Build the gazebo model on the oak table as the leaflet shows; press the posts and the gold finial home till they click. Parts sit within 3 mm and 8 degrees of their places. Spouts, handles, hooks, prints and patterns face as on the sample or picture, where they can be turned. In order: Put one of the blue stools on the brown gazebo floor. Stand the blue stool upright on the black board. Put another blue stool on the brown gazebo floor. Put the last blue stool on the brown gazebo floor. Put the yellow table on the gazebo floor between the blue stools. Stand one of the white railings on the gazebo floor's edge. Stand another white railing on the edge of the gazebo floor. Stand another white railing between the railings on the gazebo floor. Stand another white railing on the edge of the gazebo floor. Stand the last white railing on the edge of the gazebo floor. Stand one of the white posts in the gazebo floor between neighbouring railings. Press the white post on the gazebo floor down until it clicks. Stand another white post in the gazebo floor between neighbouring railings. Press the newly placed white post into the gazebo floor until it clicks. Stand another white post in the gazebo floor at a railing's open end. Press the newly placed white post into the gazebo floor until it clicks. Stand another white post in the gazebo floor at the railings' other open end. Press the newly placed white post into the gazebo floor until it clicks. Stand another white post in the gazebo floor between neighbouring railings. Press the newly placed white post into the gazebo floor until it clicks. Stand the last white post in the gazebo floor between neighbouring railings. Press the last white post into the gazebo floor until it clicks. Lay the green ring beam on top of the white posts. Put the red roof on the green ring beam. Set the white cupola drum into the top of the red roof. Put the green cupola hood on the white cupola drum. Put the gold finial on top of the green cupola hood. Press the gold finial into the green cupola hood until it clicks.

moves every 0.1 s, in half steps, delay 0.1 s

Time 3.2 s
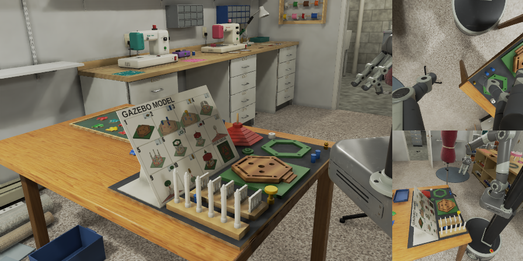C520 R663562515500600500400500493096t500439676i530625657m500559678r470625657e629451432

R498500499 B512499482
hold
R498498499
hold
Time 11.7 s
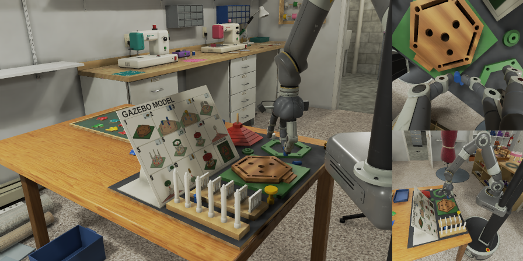C520 R573609514500600501495499600014t500480676i530606671m500517679r470606671e595462459

R447496473
R467510484
R483520492
R495518497
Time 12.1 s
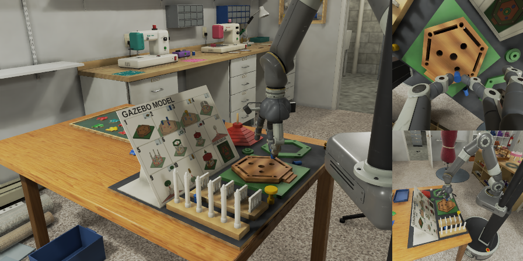C520 R562609509500600501495499600014t500480676i530606671m500517679r470606671e590461455

hold
hold
hold
R501508502502500501500
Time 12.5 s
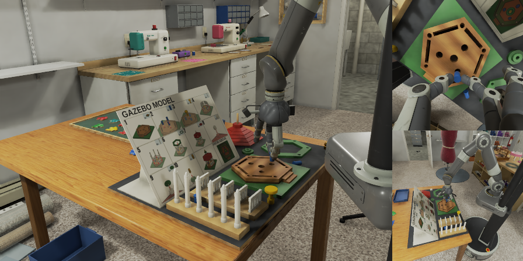C520 R562611509500600501495499600014t500480676i530606671m500517679r470606671e589462456

R501516502504500501500
R500520500
R500518500502500501500
R500516500
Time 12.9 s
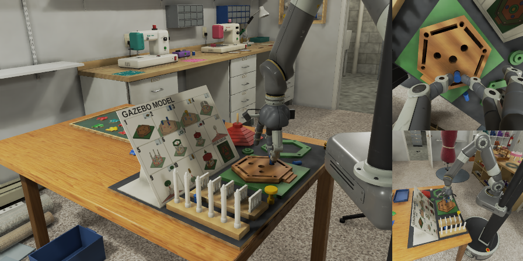C520 R562615509499600503495497600014t500480676i530606671m500517679r470606671e588464458

R502514499
R502510499
hold
hold
